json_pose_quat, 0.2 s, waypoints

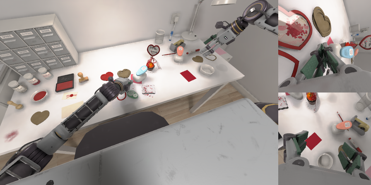R 503 -597 194, 37 30 -88, 63 -78 0, 100. L 540 -106 31, 62 -54 -58, 42 -39 82, 1. Camera 91 -26 573, 52 -18 -83, -32 -95 0
{"right": {"position": [0.503, -0.597, 0.194], "rotation": [0.081, -0.914, -0.324, -0.228], "gripper": 0.100}, "left": {"position": [0.540, -0.106, 0.031], "rotation": [0.417, 0.811, 0.360, 0.195], "gripper": 0.001}}

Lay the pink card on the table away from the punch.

{"left": {"position": [0.545, -0.095, 0.037], "gripper": 0.000}}
